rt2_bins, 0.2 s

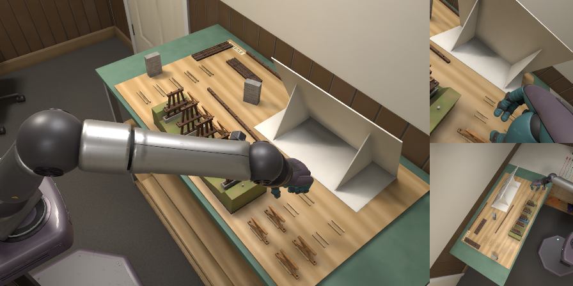R 607 -332 152, -1 2 -100, 100 3 -1, 21, tips 15 29 125, 24 65 125, 6 65 125, -10 40 66, -21 39 59. Base. Camera 193 -633 861, 39 55 -74, 82 -58 0

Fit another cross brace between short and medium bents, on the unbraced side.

0 127 94 111 127 128 126 199 128 128 128 128 128 128 128 128 128 128 128 128 128 128 128 128 128 128
